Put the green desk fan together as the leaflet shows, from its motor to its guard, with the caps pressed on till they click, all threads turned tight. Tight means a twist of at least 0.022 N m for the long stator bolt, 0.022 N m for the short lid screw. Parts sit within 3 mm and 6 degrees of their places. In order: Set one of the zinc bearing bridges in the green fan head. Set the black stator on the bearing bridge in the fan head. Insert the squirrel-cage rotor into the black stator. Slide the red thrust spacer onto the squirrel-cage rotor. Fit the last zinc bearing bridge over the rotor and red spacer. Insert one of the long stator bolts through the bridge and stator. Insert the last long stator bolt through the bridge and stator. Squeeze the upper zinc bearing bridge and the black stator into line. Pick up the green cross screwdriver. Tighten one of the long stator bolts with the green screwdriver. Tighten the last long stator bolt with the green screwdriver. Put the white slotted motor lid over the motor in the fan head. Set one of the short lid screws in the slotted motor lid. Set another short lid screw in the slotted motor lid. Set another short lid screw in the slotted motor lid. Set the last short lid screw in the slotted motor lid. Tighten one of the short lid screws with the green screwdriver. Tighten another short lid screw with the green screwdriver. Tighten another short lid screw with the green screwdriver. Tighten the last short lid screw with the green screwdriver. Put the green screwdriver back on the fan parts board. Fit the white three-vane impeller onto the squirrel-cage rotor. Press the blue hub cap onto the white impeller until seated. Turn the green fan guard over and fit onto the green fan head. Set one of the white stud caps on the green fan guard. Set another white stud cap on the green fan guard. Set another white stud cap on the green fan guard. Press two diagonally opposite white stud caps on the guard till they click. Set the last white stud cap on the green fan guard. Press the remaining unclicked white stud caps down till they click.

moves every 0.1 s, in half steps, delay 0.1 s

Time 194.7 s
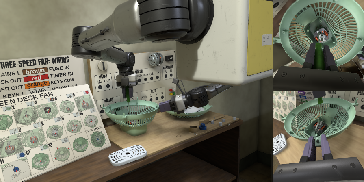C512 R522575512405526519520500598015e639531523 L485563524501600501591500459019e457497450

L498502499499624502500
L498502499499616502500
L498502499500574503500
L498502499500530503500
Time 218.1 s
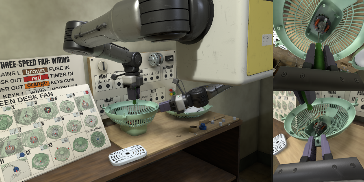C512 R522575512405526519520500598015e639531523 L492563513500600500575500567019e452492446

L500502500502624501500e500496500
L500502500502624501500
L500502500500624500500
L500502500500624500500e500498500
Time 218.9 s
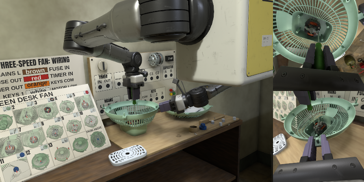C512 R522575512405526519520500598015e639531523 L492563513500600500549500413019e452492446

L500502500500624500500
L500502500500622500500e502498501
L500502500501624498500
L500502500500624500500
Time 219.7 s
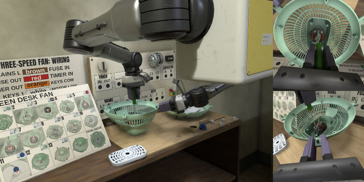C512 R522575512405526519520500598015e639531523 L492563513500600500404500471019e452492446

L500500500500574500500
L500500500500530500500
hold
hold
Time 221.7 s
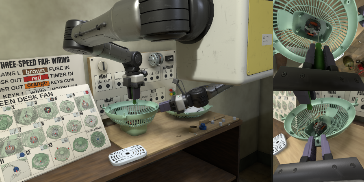C512 R522575512405526519520500598015e639531523 L492562513500600500584500445019e452492446

L499500502500376500500e502496501
L500500500500376500500
L500500500500378500500
L500500500501378498500e498496499
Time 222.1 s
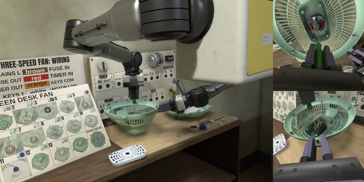C512 R522575512405526519520500598015e639531523 L492562513499600500595500530019e452492447

L498498499501378498500
L498498499500378500500
L500500500500378500500e500500500
L500500500500378500500
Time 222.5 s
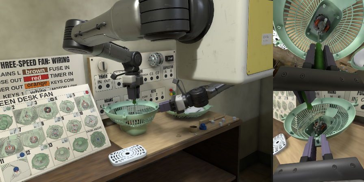C512 R522575512405526519520500598015e639531523 L492562513500600500537500593019e452491446

L500500500500378500500
L500500500500384500500e500498500
L500504500500426500500
L500506500500480500500
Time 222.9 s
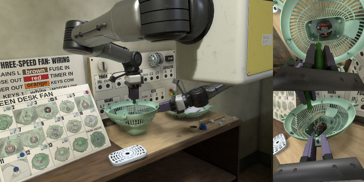C512 R522575512405526519520500598015e639532523 L492562513500600500456500590019e452491447

L501506498500544500500
L500502500500594500500
L500502500500620500500e500500500
L500502500500626500500
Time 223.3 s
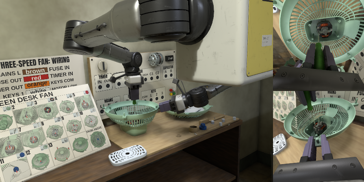C512 R522575512405526519520500598015e639532523 L492563513500600500494500600019e452492446

L500502500500624500500e500498500
L500502500500624500500
L500502500500624500500e502496501
L500502500500624500500
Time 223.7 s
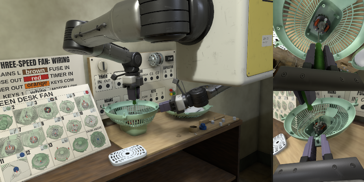C512 R522575512405526519520500598015e639531523 L492563513500600500575500566019e452492446

L500502500500624500500
L500502500500624500500e500504500
L501502498502624501500
L501502498502624501500e500498500
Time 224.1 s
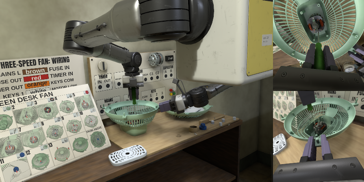C512 R522575512405526519520500598015e639532523 L492563513500600500599500483019e452492446

L500502500500624500500
L500502500499624502500e503498502
L500502500502624501500
L500502500502624501500e500498500
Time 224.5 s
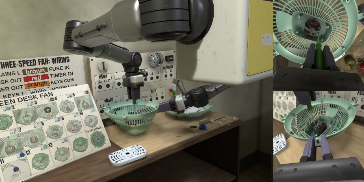C512 R522575512405526519520500598015e639531523 L492563513500600500549500413019e452492446

L500502500500622500500
L500502500502622501500e500498500
L500502500502624501500
L500502500500624500500
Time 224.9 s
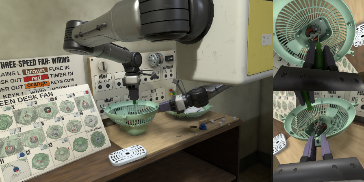C512 R522575512405526519520500598015e639531523 L492563513500600500463500407019e452492446

L500502500500624500500e500498500
L498502499500624500500
L500502500500624500500
L500500500500616500500e500500500
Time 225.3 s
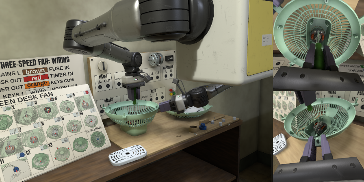C512 R522575512405526519520500598015e639531523 L492563513500600500404500470019e452492446

L500500500500576500500
hold
hold
hold
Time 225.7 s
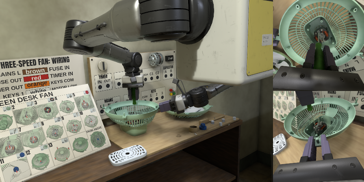C512 R522575512405526519520500598015e639531523 L492563513500600500401500514019e452492447

L500498500500494500500
L500496500500482500500
L500496500500444500500
L500498500500404500500e500496500
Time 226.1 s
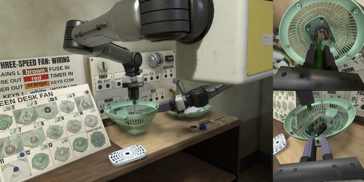C512 R522575512405526519520500598015e639531523 L492563513500600500400500504019e452492446

L500500500500384500500
L500498500500380500500e500496500
L500500500500378500500
L500500500500378500500e500498500
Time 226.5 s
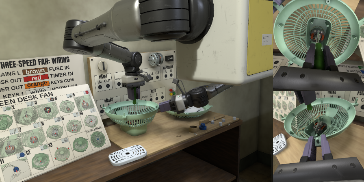C512 R522575512405526519520500598015e639531523 L492562513500600500429500430019e452491446

L502500501500380500500
L500498503500380500500e500498500
L500500500500380500500
L500500500500378500500e500496500
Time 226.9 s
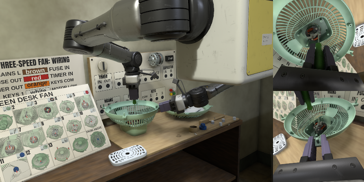C512 R522575512405526519520500598015e639532523 L492563513500600500508500400019e452492446

L500500500500378500500
L499500502500380500500
L500500500500380500500e500498500
L500498500500378500500
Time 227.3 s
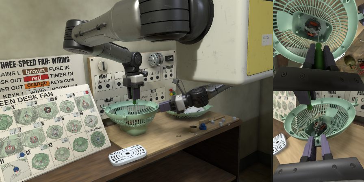C512 R522575512405526519520500598015e639531523 L492563513500600500582500442019e452491446

L500498500500378500500
L498500499500380500500e498500499
L500500500500380500500
L500500500500378500500e502496501
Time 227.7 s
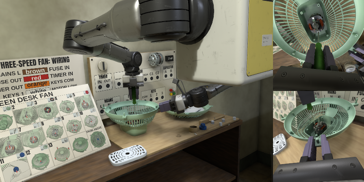C512 R522575512405526519520500598015e639532523 L492563513500600500597500525019e452491446

L500500500500378500500
L500500500500380500500e500498500
L500502500500380500500
L500500500500378500500e500496500
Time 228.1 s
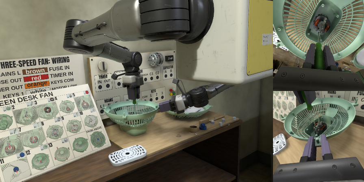C512 R522575512405526519520500598015e639532523 L492563513500600500542500591019e452491447

L498498499500378500500
L500498500500386500500
L500500500500420500500
L500500500500458500500
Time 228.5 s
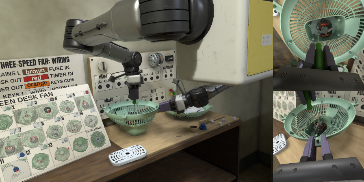C512 R522575512405526519520500598015e639531523 L492562513500600500462500593019e452492447

L500500500500484500500
hold
hold
hold
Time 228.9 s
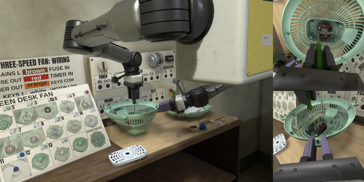C512 R522575512405526519520500598015e639531523 L492563513500600500452500588019e452492446

L500502500
L500504500e502494501
L500504500500508500500
L500502500502550501500
L500502500502596501500
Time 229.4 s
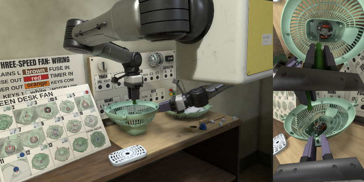C512 R522575512405526519520500598015e639531523 L492563513500600500464500593019e452491447

L498502499500620500500e498500499
L500502500500624500500
L500502500500624500500
L500502500500624500500e500500500
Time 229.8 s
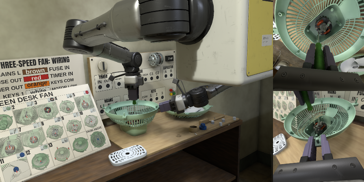C512 R522575512405526519520500598015e639531523 L492563513499600500549500587019e452492446

L500502500498624499500
L502502501500614500500
L503502500500574500500e502498501
hold
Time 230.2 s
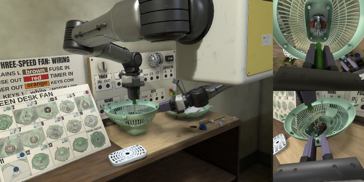C512 R522575512405526519520500598015e639531523 L492563513500600501595500530019e452491447

hold
hold
L501502498500550500500
L501502498500600500500
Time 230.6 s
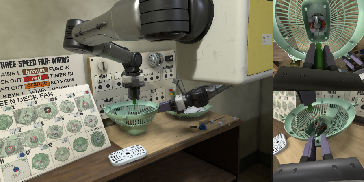C512 R522575512405526519520500598015e639531523 L492563513500600501599500516019e452491447

L500502497498622499500e498502499
L498502499498622499500
L500502500500624500500e502498501
L500502500502624501500
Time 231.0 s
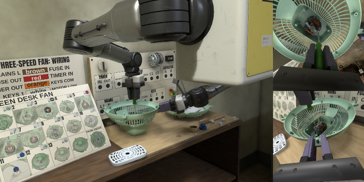C512 R522575512405526519520500598015e639531523 L492563513501600500575500434019e452492446

L500502500502624501500
L498502499499616502500e500502500
L500502500500574500500
L500502500500528500500
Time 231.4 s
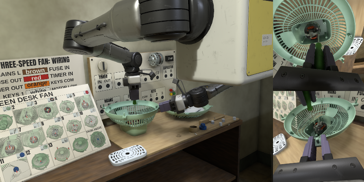C512 R522575512405526519520500598015e639532523 L492563513500600500509500400019e452492447

hold
hold
L498502499500548500500
L498502499500598500500e500498500
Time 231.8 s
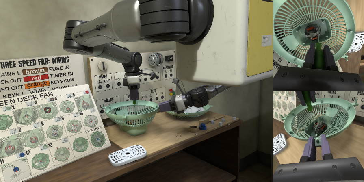C512 R522575512405526519520500598015e639532523 L492563513500600500495500400019e452492446

L498502499502622501500
L498502499500624503500
L498502499500624503500e502496501
L498502499500624500500
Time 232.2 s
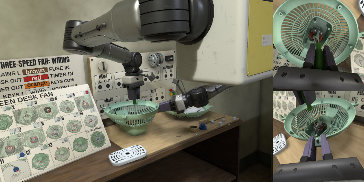C512 R522575512405526519520500598015e639531523 L492563513500600500419500441019e452492446

L498502499500624500500
L500502500499616502500e502502501
L500502500500574500500
L500502500500528500500
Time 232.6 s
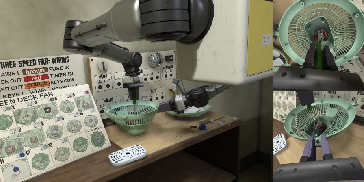C512 R522575512405526519520500598015e639532523 L492563513500600500401500513019e452492446

hold
hold
L500500500500494500500
L500496500500482500500
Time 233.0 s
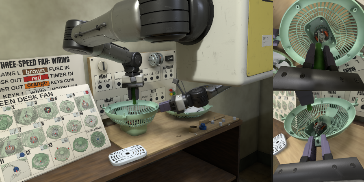C512 R522575512405526519520500598015e639532523 L492563513500600500401500513019e452492446

L500496500500442500500
L500498500500402500500e500496500
L500500500500382500500
L502498501500380500500e502492501
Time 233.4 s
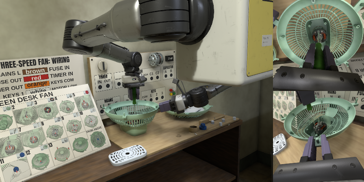C512 R522575512405526519520500598015e639531523 L492563513500600500410500456019e452491446

L502500501500380500500
L500498503500380500500
L500500500500380500500e500498500
L500500500500378500500
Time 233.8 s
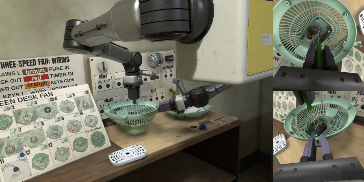C512 R522575512405526519520500598015e639531523 L492563513500600500476500403019e452491446

L500500500500378500500
L500500500500380500500e500500500
L500500500500380500500
L500500500500378500500e502496501
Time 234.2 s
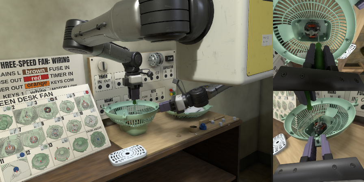C512 R522575512405526519520500598015e639531523 L492563513500600500559500419019e452491447

L500500500500378500500
L499498502500380500500e500498500
L499500502500380500500
L497500500500380500500e500496500
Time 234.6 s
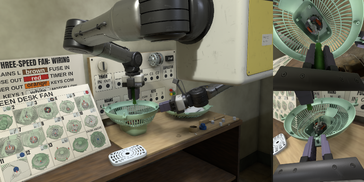C512 R522575512405526519520500598015e639532523 L492563513499600500600501493019e452491447

L500500500501378498500
L500500500501378498500
L500500497500380500500e498498499
L498500499500380500500
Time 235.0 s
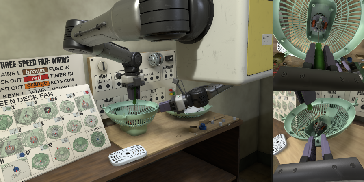C512 R522575512405526519520500598015e639531523 L492563513500600500569500572019e452491446

L500498500500380500500e500494500
L500500500500378500500
L500500500500378500500e500498500
L501502498500386500500
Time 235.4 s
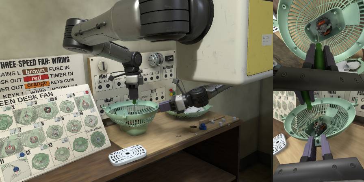C512 R522575512405526519520500598015e639531523 L492563513500600500489500599019e452491447

L500498500500420500500
L500498500500458500500
L500500500500484500500
hold
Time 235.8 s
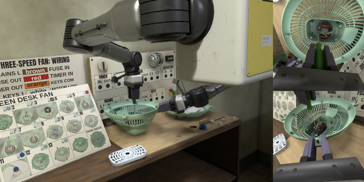C512 R522575512405526519520500598015e639532523 L492562513500600500452500588019e452491447

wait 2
L500502500
L500504500
L500506500500508500500e502498501
L500504500500550500500e502496501
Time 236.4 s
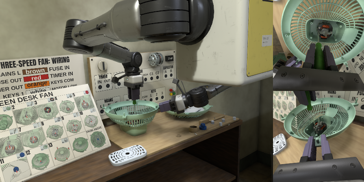C512 R522575512405526519520500598015e639532523 L492563513500600500452500588019e452491447

L500504500500596500500
L498504499500620500500e500500500
L498504499500624500500
L500504500500624500500
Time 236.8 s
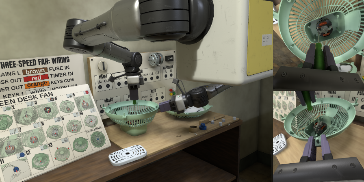C512 R522575512405526519520500598015e639531523 L492563513500600500517500599019e452491447

L500504500500624500500e500502500
L500504500500626500500
L502502501500618500500
L503502500500576500500
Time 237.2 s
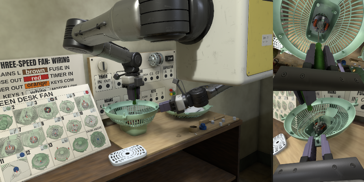C512 R522575512405526519520500598015e639531523 L492563513500600500587500550019e452491447

L500502500500532500500
hold
L500502500
L500502500500508500500
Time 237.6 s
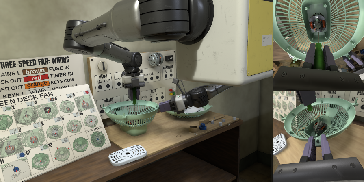C512 R522575512405526519520500598015e639531523 L492563513500600500596500528019e452492447

L501502498500544500500e500498500
L501502498501582498500
L501502498500604500500e500498500
L502502501500602500500
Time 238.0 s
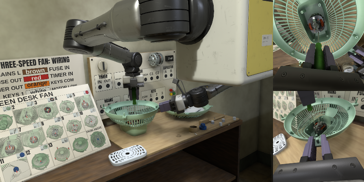C512 R522575512405526519520500598015e639531523 L492563513500600500599500490019e452491447

L502502501500568500500
hold
hold
hold
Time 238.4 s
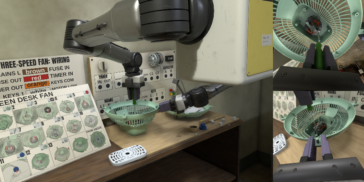C512 R522575512405526519520500598015e639531523 L492563513500600500588500452019e452492447

L500502500501490498500
L500502500501482498500
L500496500500484500500
R500500500500500500510 L502484501e498486499
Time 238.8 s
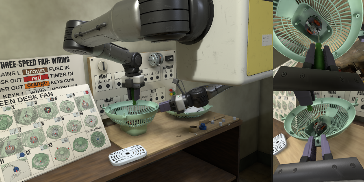C512 R522575512405526519520500598015e639531523 L492563513500600500591500459019e452492447

R500500500500500500508 L500456500e497466500
L494432495500498500500
L465430477500488500500
L432446457500478500500
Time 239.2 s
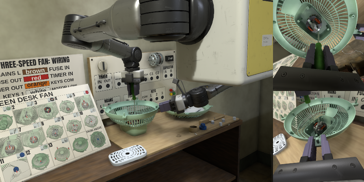C512 R522575512405526519520500598020e639531523 L491553512500600500592500462019e449484444

L409460444500472500500
L403466439498470499500e437470422
L405468440498470499500
R506498499 L406468441500470500500
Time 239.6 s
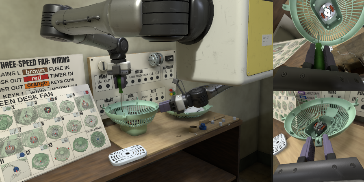C512 R522575511405526519520500598023e639531523 L473545501500600500598500481019e435478428

R531492494 L406468438500470500500
R558480487500500500540 L409468441500472500500e461478418
R570468486500500500540 L431476455499478502500
R561458490500500500540 L454486471497484500500
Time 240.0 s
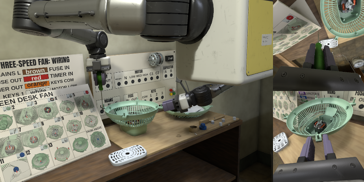C512 R530572510405526519520500598023e648526521 L454538488500600501600500502019e427474411

R535470494500500500540 L476492486
R511488499500500500540 L489496494500496500500
R498500499500500500540
R500500500500500500540
